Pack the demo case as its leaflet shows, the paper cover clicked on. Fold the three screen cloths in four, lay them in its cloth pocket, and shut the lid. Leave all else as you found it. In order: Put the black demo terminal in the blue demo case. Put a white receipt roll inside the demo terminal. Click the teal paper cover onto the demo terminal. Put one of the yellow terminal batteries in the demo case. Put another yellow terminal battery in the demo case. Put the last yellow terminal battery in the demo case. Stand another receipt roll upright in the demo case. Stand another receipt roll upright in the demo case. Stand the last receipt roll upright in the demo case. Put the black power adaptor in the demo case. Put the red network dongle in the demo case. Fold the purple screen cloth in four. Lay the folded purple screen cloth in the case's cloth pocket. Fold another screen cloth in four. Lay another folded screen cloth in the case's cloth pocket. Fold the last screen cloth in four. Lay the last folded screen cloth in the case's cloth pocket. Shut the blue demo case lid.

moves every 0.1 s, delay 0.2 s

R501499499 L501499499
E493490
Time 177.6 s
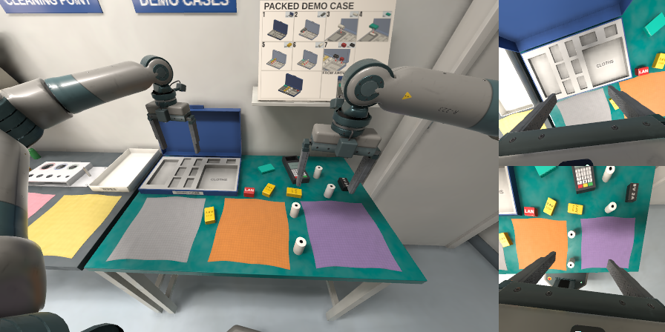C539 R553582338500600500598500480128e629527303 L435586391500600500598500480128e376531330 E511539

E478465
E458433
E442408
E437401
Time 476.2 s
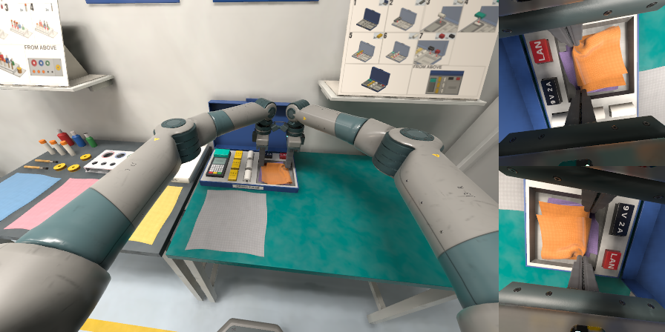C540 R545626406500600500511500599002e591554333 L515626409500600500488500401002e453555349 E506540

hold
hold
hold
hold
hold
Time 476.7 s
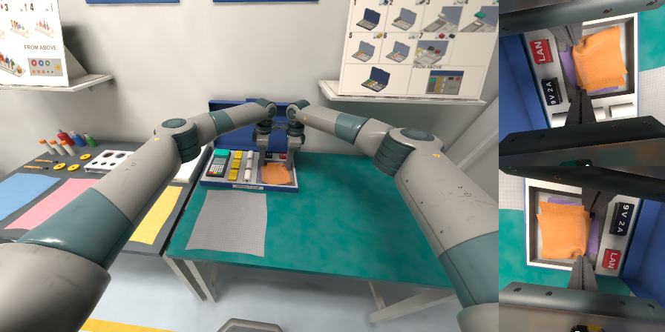C540 R546626406500600500511500599002e591554333 L515626409500600500488500401002e453555349 E506540

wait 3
R500498500500500500514 L499499500500500500514
R500498501500500500522 L500499502500500500522
R500498503 L500498503
R500497503501500500504 L500496503501500500504
R500493502 L499492502
R499488501502500500500 L499488501502500500500
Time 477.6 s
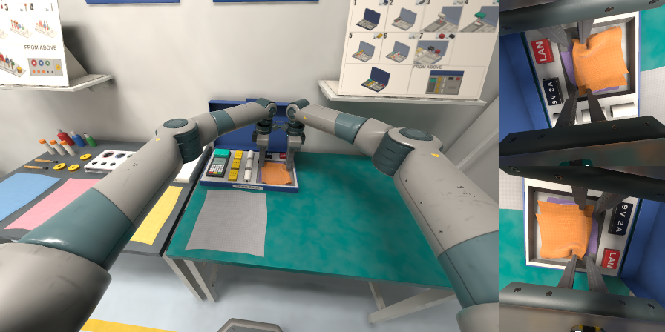C540 R546625407500600500511500599028e590554333 L515625410500600500488500401028e455555349 E506540

R499485500503500500500 L499486500503500500500e500490501
R500485500503500499500 L499486499503500500500
R500485500503500499500 L499486499503500499500
R500487500503500500500 L500486499503500499500
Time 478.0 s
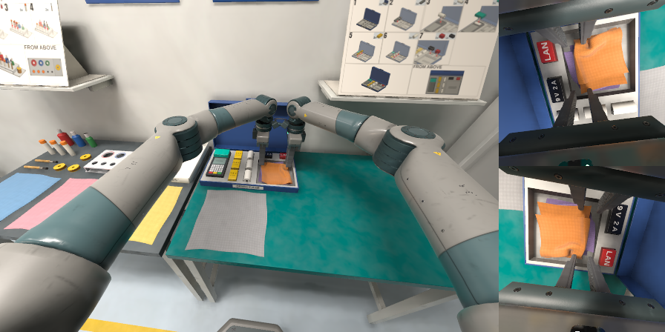C540 R546622407500600503511497599028e591551333 L515622411500600502488502401028e454552349 E506540

R500491499
L500495499
hold
hold
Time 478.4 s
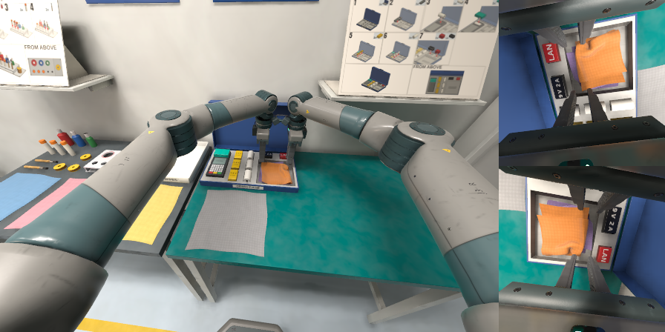C540 R546618408500600506511494599028e593550332 L515618411501600505488506401028e451550350 E506540

hold
hold
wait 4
R497496489501499499506 L496497487500498500506
R495494478501498499500 L494494475501497500500
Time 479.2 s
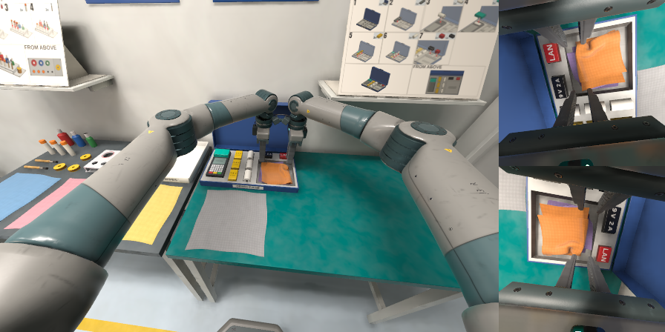C540 R546618408500600506511494599028e593550332 L515618411501600505488505401028e452550350 E506540

R494492470502497499500 L492492467502497500500
R493492469502497500500 L492492465502497499500
R492493471501496500500 L491493465501496499500
R491494473501495500508 L489494465501495499508e472495499
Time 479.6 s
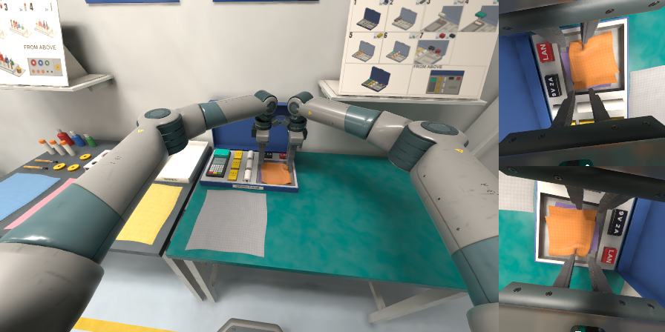C540 R544616400501600508508492599034e600548330 L513616403501600507491507401034e441549350 E506540

R489495475500492499500 L486495463500492499500
R486496476499488499500 L482495461499488499500
R484497477498485499500 L479496460498485499500
R483497479498484499500 L476497460497483499500
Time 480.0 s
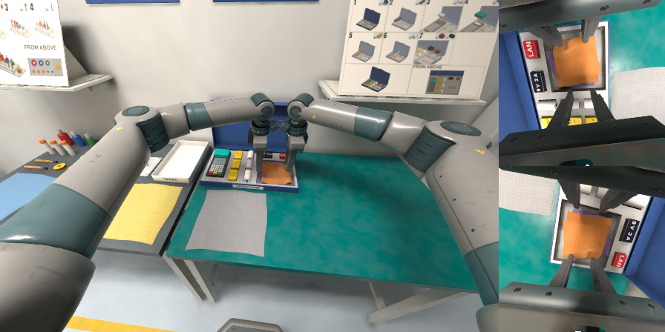C540 R541614391501600510500490600042e604547328 L509614391501600509499509400042e429547350 E506540

R482498480498483499500e493496503 L476498459497483499500
R481498481498483499500e491497504 L475499459497483499500
R481498482498483499500 L476499459497484499500
R480498483498484500500 L477499460497484500500
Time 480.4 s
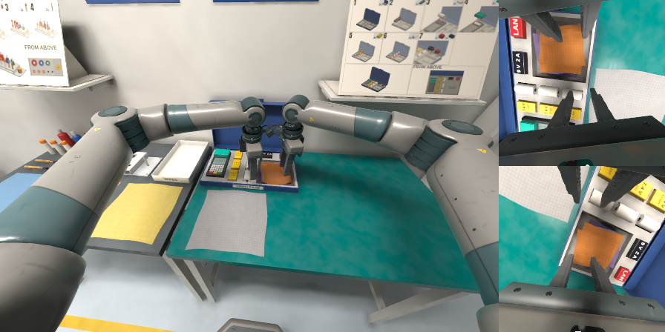C540 R535614384501600508480493598042e603546329 L501614376501600508520507402042e417547348 E506540

R479500486498484500500 L479500462497483500500
R478500488498483500500 L481500463498482500500
R477501489498482500500 L482501464498482500500
R476501490498482500500 L483502465498483500500e483501494
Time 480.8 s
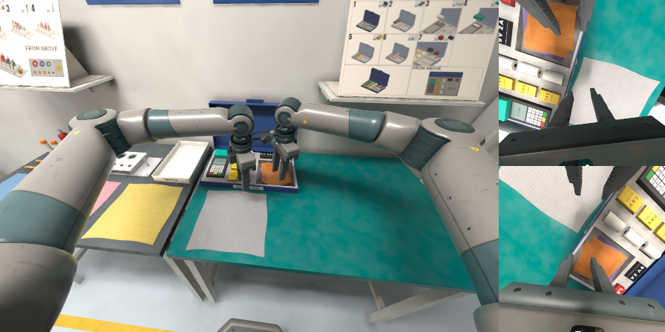C540 R527614379500600505460495591042e599546330 L493614363501600505540505408042e408548345 E506540

R476502491498483500500 L483502465497483500500e485500494
R476502492499483500500 L484502465497482500500
R476502492499483500500 L484502465497482500500
R476502492499483500500 L484502465498483500500
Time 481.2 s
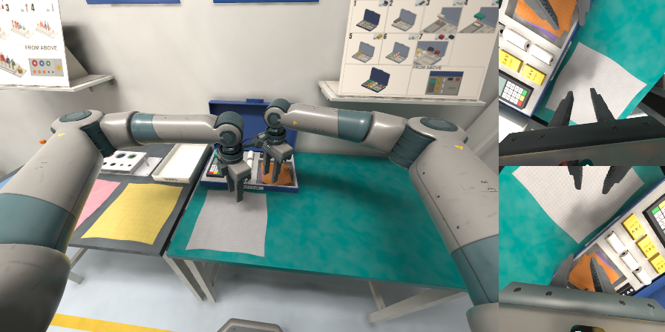C540 R519614375500600503440497580042e593547332 L487614350500600504559503420042e401547343 E506540

R476503492498483499500 L485503466498483500500
R475504493498482500500 L488504468498482500500
R474506494499481500500 L492506469498481500500
R473507496500480500500 L495507471499480500500
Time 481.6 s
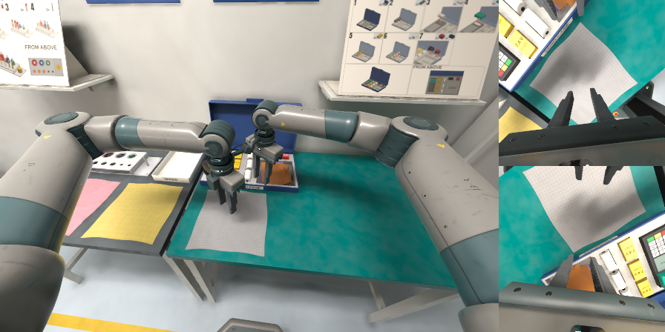C540 R510616373500600501424499565042e585548335 L481616338500600502576501435042e396548341 E506540

R473508497500479500500 L498508473499480500500
R472509497500479500500 L500510474499480500500
R472510498501479500500 L502511474499479500500
R471511497501479501500 L503511474500479500500
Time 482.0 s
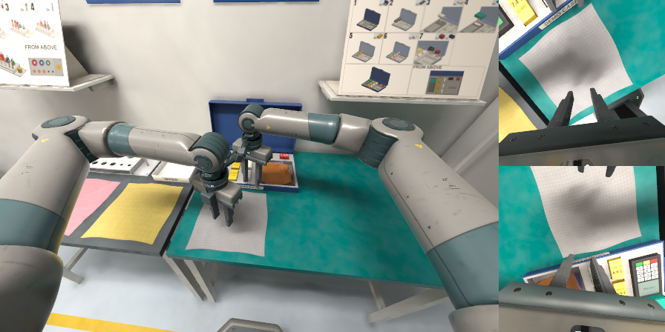C540 R500619372500600500410500544042e576550337 L479619328500600501590500456042e396551341 E506540

R471511498500480501500 L503510474500479500500
R473510497500481501500 L502509476500481500500e509508503
R482506498501487500500 L502507483500487500500e506505502
hold
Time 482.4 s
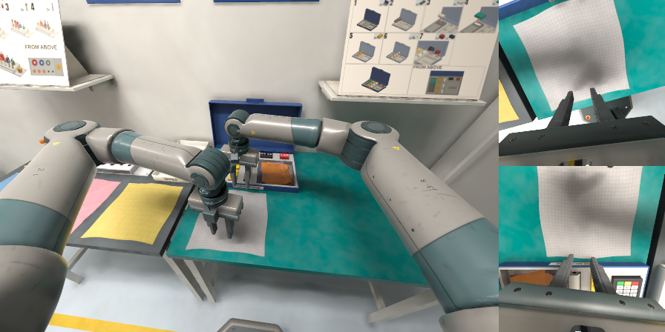C540 R489623371500600499402500519042e566553338 L480623319500600500598500481042e399554342 E506540

R499500499 L501500497
hold
hold
hold
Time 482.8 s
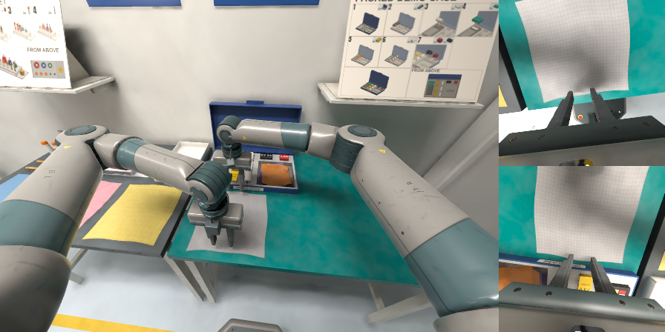C540 R486626371500600500401500510042e564554338 L480626316500600500599500489042e400556342 E506540

hold
R501498499 L502499499
hold
hold
L501499499
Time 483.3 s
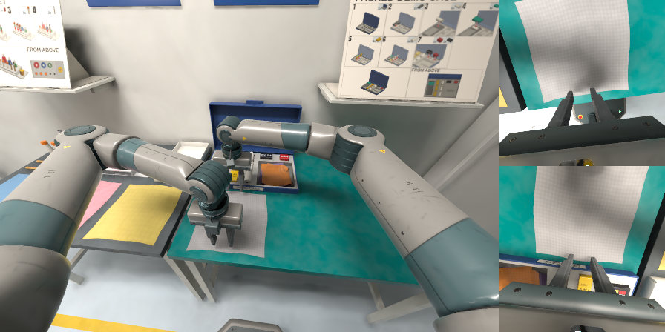C540 R486626371500600500401500510042e564554338 L480626316500600500599500489042e400556342 E506540

R501499499
hold
hold
hold
R501499499
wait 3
R502505499 L502505499500499500500
R502511499499499500500 L503511498
R502516499 L503516498
